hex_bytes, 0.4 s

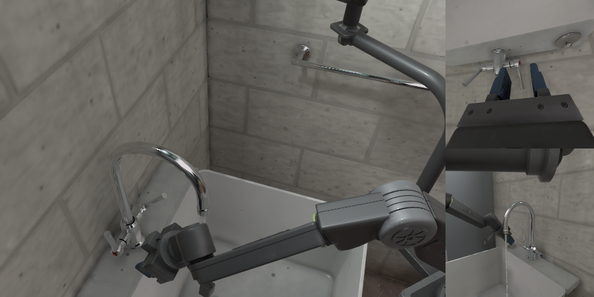R -142 741 417, -54 80 26, -39 4 -92, 38. Camera 1718, 0 71 71, 100 -1 0

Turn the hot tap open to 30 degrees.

50A7C8A7D9B86188C198B
